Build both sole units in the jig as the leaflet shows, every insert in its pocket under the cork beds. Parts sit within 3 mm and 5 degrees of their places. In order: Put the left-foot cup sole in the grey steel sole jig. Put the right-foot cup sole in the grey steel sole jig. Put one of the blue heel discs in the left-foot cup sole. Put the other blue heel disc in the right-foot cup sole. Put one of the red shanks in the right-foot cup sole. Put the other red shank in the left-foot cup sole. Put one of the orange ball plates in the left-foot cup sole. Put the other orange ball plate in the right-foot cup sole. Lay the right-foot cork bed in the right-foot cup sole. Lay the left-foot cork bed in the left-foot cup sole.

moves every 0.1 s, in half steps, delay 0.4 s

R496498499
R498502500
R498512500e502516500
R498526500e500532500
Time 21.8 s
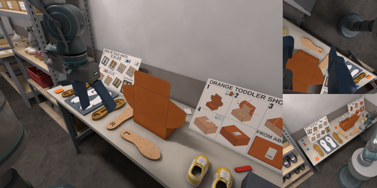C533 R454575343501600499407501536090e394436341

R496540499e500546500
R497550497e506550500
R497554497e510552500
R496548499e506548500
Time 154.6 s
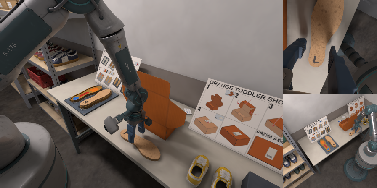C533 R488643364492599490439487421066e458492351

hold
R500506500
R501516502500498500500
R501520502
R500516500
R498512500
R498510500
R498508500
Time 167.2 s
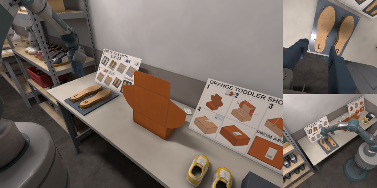C533 R399606468511599492579486441060e389490393

hold
hold
hold
hold
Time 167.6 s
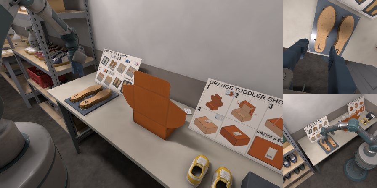C533 R399606468511599492579486441060e389490393

done
